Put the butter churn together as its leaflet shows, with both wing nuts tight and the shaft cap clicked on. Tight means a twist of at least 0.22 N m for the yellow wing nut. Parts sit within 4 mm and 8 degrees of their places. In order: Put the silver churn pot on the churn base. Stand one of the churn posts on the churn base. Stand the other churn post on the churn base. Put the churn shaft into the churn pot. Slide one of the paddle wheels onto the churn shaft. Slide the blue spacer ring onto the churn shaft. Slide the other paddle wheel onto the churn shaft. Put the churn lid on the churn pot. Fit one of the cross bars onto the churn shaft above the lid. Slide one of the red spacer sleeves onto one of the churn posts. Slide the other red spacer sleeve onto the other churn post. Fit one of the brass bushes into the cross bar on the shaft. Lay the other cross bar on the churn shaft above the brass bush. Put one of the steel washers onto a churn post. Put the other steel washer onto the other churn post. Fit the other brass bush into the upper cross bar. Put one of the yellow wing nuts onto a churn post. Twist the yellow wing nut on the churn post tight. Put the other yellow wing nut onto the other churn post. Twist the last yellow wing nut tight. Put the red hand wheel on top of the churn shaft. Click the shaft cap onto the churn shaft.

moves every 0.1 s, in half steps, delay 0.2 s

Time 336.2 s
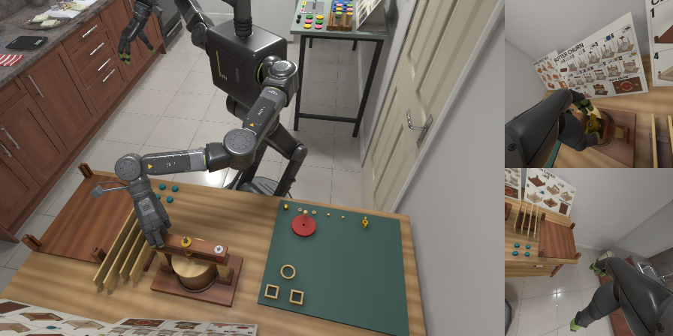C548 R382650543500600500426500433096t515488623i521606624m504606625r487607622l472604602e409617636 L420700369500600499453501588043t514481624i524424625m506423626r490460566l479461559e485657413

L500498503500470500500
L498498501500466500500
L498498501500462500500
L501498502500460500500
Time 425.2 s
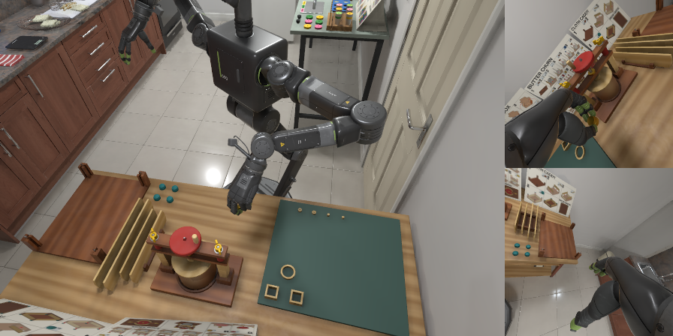C548 R382650543500600500426500433096t515488623i521606624m504606625r487607622l472604602e409618636 L477698391500600500560500580012t515467624i525439625m506442625r490457555l478458551e572647422

L420428436498504501500e415514450
L420430436498504501500
L419436435498504501500
L419446435500504500500
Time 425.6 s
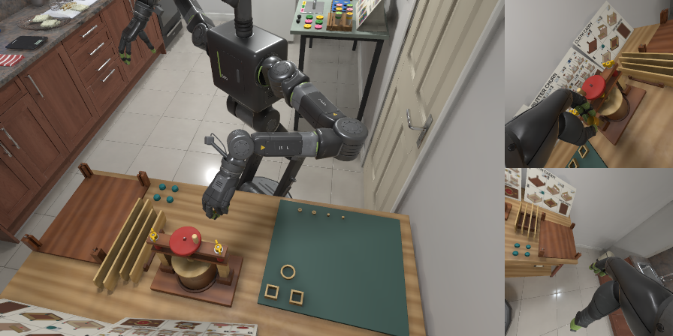C548 R382650543500600500426500433096t515488623i521606624m504606625r487607622l472604602e409618636 L464686380500600500563500578012t515467624i525439625m506442625r490457555l478458551e556650412

L419466435
L424488438498502501500
L443518454498502501500
L468538472
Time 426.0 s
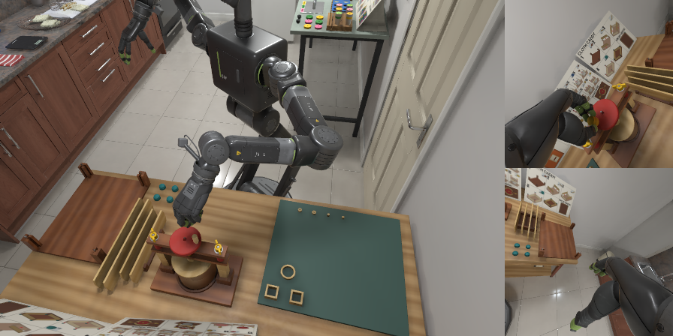C548 R382650543500600500426500433096t515488623i521606624m504606625r487607622l472604602e409618636 L448679367500600501564500577012t515467624i525439625m506442625r490457555l478458551e537651406

L488550486
L498546497
L501530502
hold
